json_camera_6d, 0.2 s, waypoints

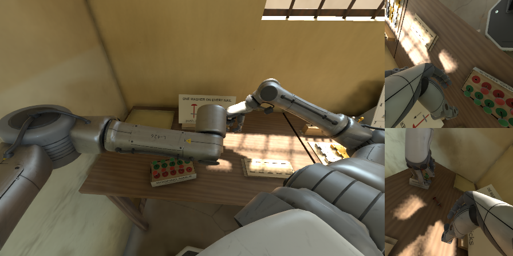R 176 13 671, -2 80 60, -98 -13 14, 5, tips 17 36 122, 19 66 124, 7 47 80, -11 44 71. L 11 80 575, -59 21 78, -79 -34 -50, 57, tips 13 -14 134, 25 -88 135, 7 -88 135, -11 -43 71. Base. Head -34 43. Camera 1387, 0 -73 -68
{"right": {"position": [0.176, 0.013, 0.671], "rotation": [-0.193, 0.588, -0.785, -0.981, -0.133, 0.142], "gripper": 0.005, "thumb": [0.017, 0.036, 0.122], "index": [0.019, 0.066, 0.124], "middle": [0.007, 0.047, 0.080], "ring": [-0.011, 0.044, 0.071]}, "left": {"position": [0.011, 0.080, 0.575], "rotation": [-0.161, 0.916, -0.368, -0.794, -0.342, -0.503], "gripper": 0.057, "thumb": [0.013, -0.014, 0.134], "index": [0.025, -0.088, 0.135], "middle": [0.007, -0.088, 0.135], "ring": [-0.011, -0.043, 0.071]}, "base": [0.000, 0.000, 0.000], "head": [-0.601, 0.750]}

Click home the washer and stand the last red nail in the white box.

{"right": {"position": [0.176, 0.013, 0.671], "rotation": [-0.194, 0.588, -0.786, -0.981, -0.134, 0.142], "gripper": 0.005, "thumb": [0.017, 0.035, 0.122], "index": [0.019, 0.066, 0.124], "middle": [0.007, 0.047, 0.079], "ring": [-0.011, 0.044, 0.072]}, "left": {"position": [0.020, 0.076, 0.594], "rotation": [0.086, 0.928, -0.362, -0.834, -0.132, -0.536], "gripper": 0.057, "thumb": [0.012, -0.014, 0.134], "index": [0.025, -0.088, 0.135], "middle": [0.007, -0.088, 0.135], "ring": [-0.011, -0.043, 0.071]}, "base": [0.000, 0.000, 0.000], "head": [-0.601, 0.750]}
